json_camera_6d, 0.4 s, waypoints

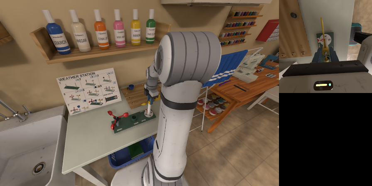R 75 58 715, 0 76 65, 40 59 -70, 28. Base. Camera 660, 0 -76 -65
{"arm": {"position": [0.075, 0.058, 0.715], "rotation": [0.914, -0.261, 0.310, 0.405, 0.592, -0.697], "gripper": 0.028}, "base": [0.000, 0.000, 0.000]}

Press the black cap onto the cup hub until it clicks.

{"arm": {"position": [0.076, 0.049, 0.707], "rotation": [0.914, -0.261, 0.310, 0.405, 0.592, -0.697], "gripper": 0.036}, "base": [0.000, 0.000, 0.000]}
